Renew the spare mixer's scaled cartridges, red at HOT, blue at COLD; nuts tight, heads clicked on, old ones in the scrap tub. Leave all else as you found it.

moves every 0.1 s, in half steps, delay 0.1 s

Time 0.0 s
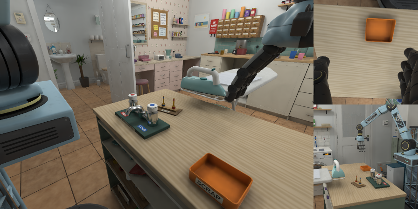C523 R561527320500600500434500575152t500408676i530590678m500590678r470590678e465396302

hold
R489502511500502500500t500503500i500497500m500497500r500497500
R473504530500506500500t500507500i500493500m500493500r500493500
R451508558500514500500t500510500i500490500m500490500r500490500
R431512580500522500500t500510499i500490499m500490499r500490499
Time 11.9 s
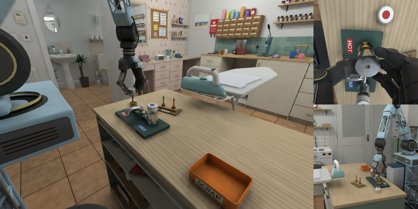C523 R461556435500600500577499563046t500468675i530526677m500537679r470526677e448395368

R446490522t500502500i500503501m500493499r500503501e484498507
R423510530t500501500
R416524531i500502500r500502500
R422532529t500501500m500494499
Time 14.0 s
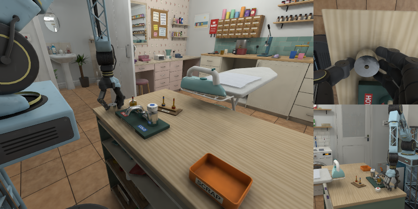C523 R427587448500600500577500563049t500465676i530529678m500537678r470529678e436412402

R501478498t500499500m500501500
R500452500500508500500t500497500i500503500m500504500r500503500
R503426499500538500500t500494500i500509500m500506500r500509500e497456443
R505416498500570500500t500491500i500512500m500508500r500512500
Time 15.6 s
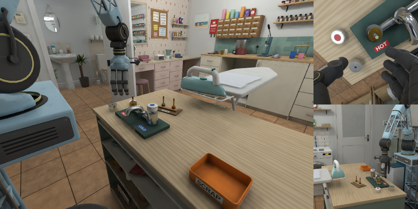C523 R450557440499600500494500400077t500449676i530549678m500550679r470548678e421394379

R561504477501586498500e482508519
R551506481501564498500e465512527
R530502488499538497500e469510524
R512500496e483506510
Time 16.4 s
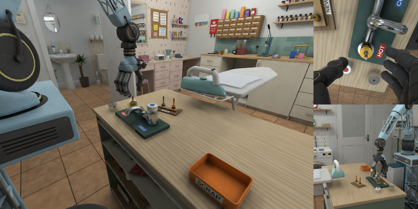C523 R462558435500600500438500422077t500449676i530549678m500550679r470548678e416396384

R500520500t500504500i500495500m500496500r500495500
R498542499t500508500i500492500m500492500r500492500e494524541
R500562500t500511500i500490500m500489500r500490500e489536560
R498568499t500512500i500489500m500488500r500489500e488544566
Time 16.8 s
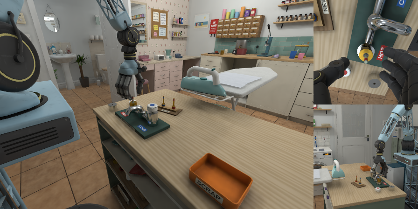C523 R462566435500600500438500422064t500455676i530542678m500543679r470541678e415401392

R501560498t500512499i500488500m500488499r500488500e492540557
R500542500t500512499i500488500m500489499r500488500
R500522500t500512500i500488500m500489500r500488500
Rt500502500i500499500m500499500r500499500
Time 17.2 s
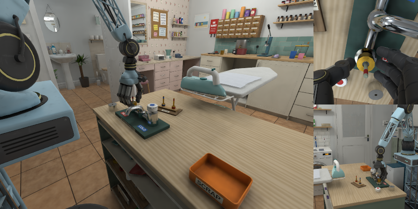C523 R462575435500600500438500422040t500467676i530529678m500531678r470529678e414406400

Rt500512496i500495498m500493498r500495498
Rt500526490i500489496m500486496r500489496
R500500500500498500500t500536483i500482494m500480493r500482494
R499498497500478500500m500479493
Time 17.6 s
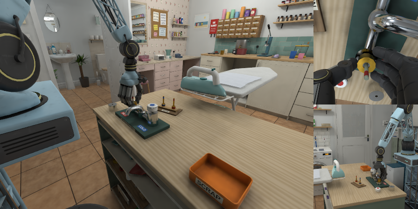C523 R462576436500600500438500421033t500474675i530516674m500530678r470516674e415407400

R498498495498452499500t500532485i500490497m500475492r500490497
R496498494500424500500t500528488i500497500m500475493r500497500
R497498492500402500500t500524490i500501501m500476493r500501501
R497498492500390500500t500520492i500504502m500481495r500505502
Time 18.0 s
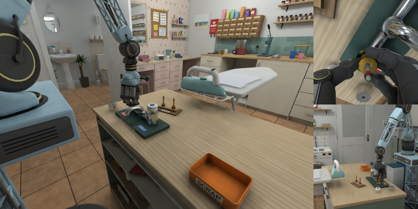C523 R462576436500600500484500401033t500475674i530508672m500531678r470508672e420406398

R499498493500386500500t500518494i500505502m500482496r500505502
R499498491502384501500t500516495i500505502m500481496r500505502
R501498492502382501500t500515495i500504502m500482496r500504502
R503498493500382500500t500515495i500503501m500483496
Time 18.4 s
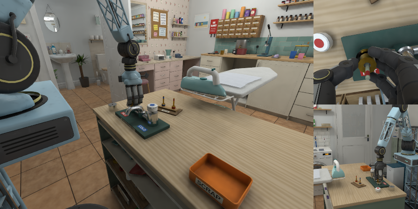C523 R461576436500600500563500422033t500473675i530514675m500530678r470514675e430404393

R502500494500382500500t500514495i500502501m500485496r500502501
R504500495499382502500i500502500r500502500
R504500495499384502500t500513496e558498474
R503500497500384500500m500486497
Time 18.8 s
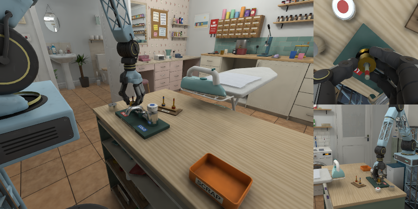C523 R461576435500600499600500496033t500473675i530516675m500530678r470516675e439403388

R505498498500382500500t500515495m500485496
R504500500499382502500
R504500500499384502500
R504500500502384501500
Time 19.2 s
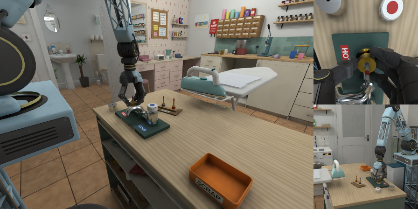C523 R461575435500600499569500572033t500473675i530517675m500530679r470517675e449403384

R504500501502382501500t500516495i500499500r500499500
R504500501500384500500m500484496
R503500503500386500500
R501500503500388500500t500515495e561516473
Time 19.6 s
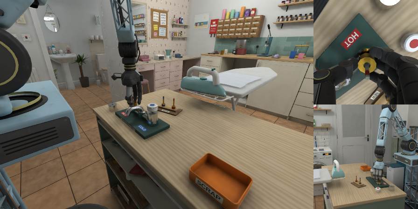C523 R462575434501600500502500600033t500473675i530516675m500530679r470516675e457404380

R501500503499388502500
R501500503500390500500t500514495i500501500m500485496r500501500
R499500504500392500500t500513496
R497500501500394500500
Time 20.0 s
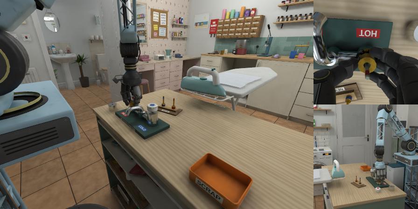C523 R462575435500600500423500564033t500473675i530516675m500530679r470517675e471408373

R497500501500396500500
R497500501500398500500
R497500501500400500500
R497500501500402500500
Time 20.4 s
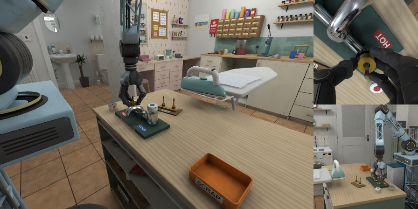C523 R462575435500600500400500504033t500473676i530517675m500530679r470517675e479412369

R496500499500402500500
R496500499500402500500e552532478
R496500499500402500500
R497500497500404500500
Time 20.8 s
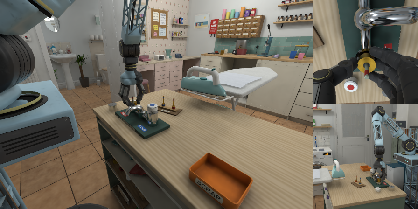C523 R462575435500600500428500431034t500473676i530517675m500530679r470517675e491420363

R497500497500406500500
R497500497500416500500
R497500497500428500500e532530485
R500500496500452500500
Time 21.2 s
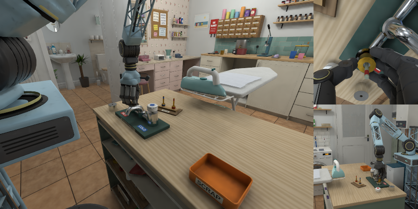C523 R462575435500600500481500402034t500472676i530517675m500529679r470517675e499426360

R500500496
hold
hold
R499500497498494499500t500512496m500487497
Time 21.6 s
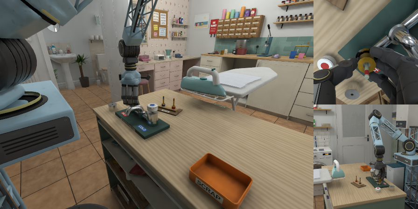C523 R462575435500600500490500401034t500473676i530517675m500529679r470517675e500427359

R499500497498490499500t500506498m500494498
Rt500499500m500499500
R499500497500502500500i500501500m500501500r500501500
R501500498500526500500
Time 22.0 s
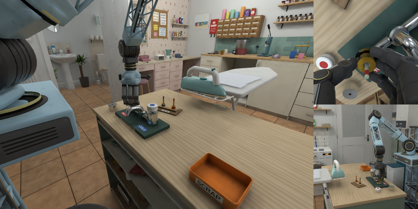C523 R462575435500600500494500400036t500471676i530517675m500530679r470517675e500428359

R501500498500552500500t500499500i500502500m500501500r500502500
R501500498500574500500i500503500m500502500r500503500e471474512
R501500498500586500500t500495500i500508501m500505500r500508501
R501500498500592500500t500492500i500513502m500506500r500513502
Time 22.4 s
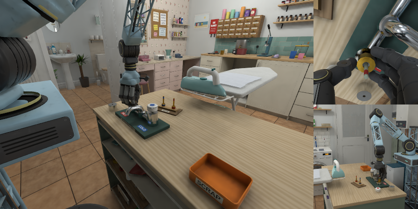C523 R462575435500600500454500411040t500469676i530519675m500532679r470520675e497424361

R498500499500594500500i500512502m500503499r500512502
R500498500500596500500t500497499m500500499e458470520
R502498501500596500500i500505501m500498500r500504501
R500500500500596500500t500501500m500498500
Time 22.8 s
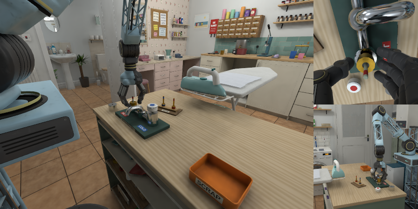C523 R462575435500600500405500469049t500463676i530532678m500535678r470532678e485415366

R500500500498598499500
R501500498498598499500r500501500
R501498498500600500500
R500498500500602500500e454480518
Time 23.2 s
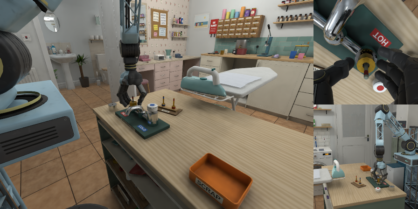C523 R462575435500600500409500541047t500463676i530534678m500534678r470533678e474410371

R500500500500604500500
R500500500500606500500
R499500497500608500500
R498498499500610500500
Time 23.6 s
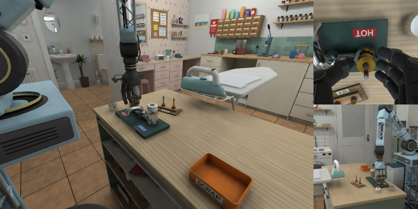C523 R462575435500600500464500593047t500463676i530534678m500534678r470534678e464406376

R500500500500610500500
R500500500500612500500
R500500500500614500500
R500500500500614500500e455492521
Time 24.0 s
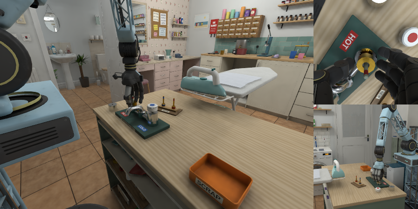C523 R462575435500600500535500594047t500463676i530534678m500534678r470534678e456404380

R500498500500614500500
R500498500500614500500
R498500499498614499500
R498500499498614499500
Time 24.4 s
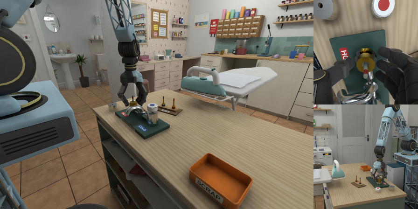C523 R462575435500600500593500536047t500463676i530534678m500534678r470534678e447403384

R500500500500614500500
R500500500501616498500
R500500500500616500500e458502520
R500500500500614500500
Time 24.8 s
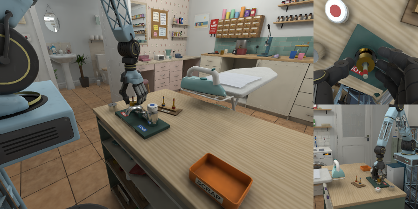C523 R462575435500600500588500453047t500463676i530534678m500534678r470534678e436403389

R503500499500614500500
R500500500498614499500
R499500502498614499500
R500500500501614498500e451508521
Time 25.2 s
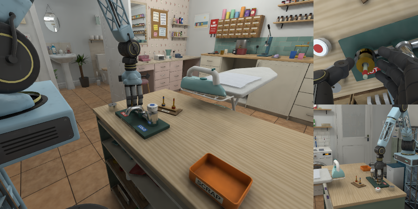C523 R462575435499600500512500401047t500463676i530534678m500534678r470534678e424404395

R500500500501612498500
R500500500500594500500
R502500501500570500500
R500500500500538500500
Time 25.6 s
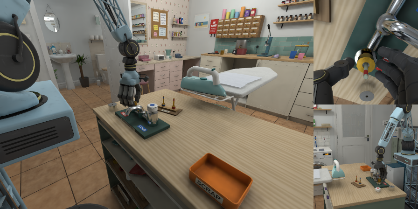C523 R462575435500600500446500416047t500463676i530534678m500534678r470534678e416406399

hold
hold
R503500499
hold
